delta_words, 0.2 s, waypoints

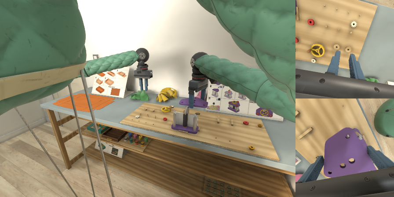R 245 297 684, 0 100 0, -73 0 -68, 105. L -39 268 882, 0 100 0, -89 0 45, 23. Base. Camera 458, -2 36 93, 100 5 0

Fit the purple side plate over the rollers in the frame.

R left 34 up 1 near 4 tipaway 0 close 7 L right 0 B500500500
